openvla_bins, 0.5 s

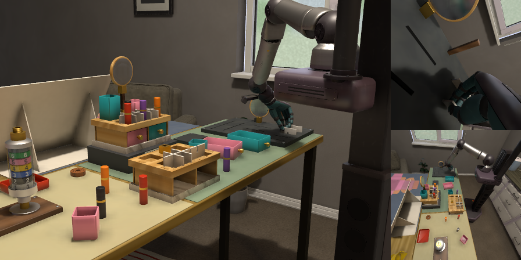R 381 -10 1836, 34 94 -2, 59 -19 78, 0, tips 15 39 124, 21 54 125, 4 53 126, -13 49 121, -28 50 110. Base. Camera 452, 1 -97 -24

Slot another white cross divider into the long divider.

128 112 124 128 129 128 0 128 128 128 128 128 128 128 128 128 128 128 128 128 128 128 128 128 128
